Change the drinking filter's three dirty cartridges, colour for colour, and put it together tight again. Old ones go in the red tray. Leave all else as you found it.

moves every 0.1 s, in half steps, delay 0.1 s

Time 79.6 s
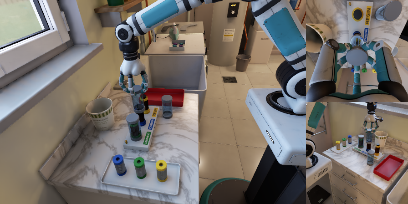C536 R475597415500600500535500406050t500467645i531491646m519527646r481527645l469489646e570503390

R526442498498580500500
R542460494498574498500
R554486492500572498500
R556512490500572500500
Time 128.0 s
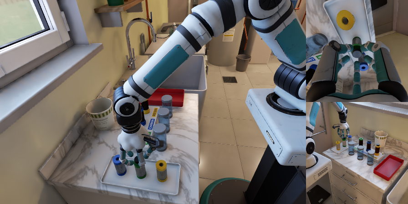C536 R478629346500600500401500489046t500469646i529491646m518525646r482525646l471491646e561510364

R498442528500494500500t500494500
R494454546500490500500i503499500r498502500l497499500
R490470562500488500500
R489486578500486500500
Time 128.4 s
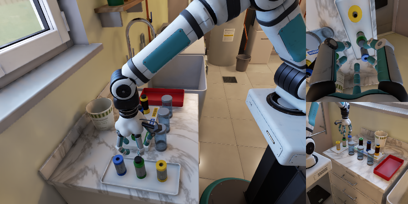C536 R477618356500600500402500482061t500462646i537488646m523531646r477531646l464488646e565506369

R487494590500482500500
R487498596502480500500
R485500598502482500500
R485500594500482502500
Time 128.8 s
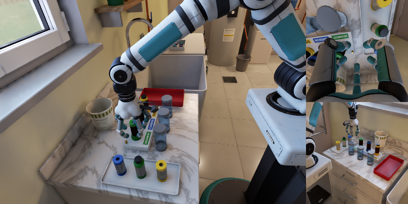C536 R474618373500600500405500470061t500461647i537488646m523531646r477531646l464488646e564506374

R487500586500482502500
R490498566500488500500
R496500544502492500500
R500500522
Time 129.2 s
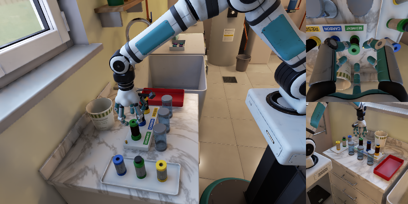C536 R471618390500600499409500460061t500461647i537488646m523531646r477531646l464488646e562508381

hold
R502498500500500500500
hold
Rt500502500i499500500m499499500r501499500l501500500
R504508502t500505500i496501500m497496500r503497500l504501500
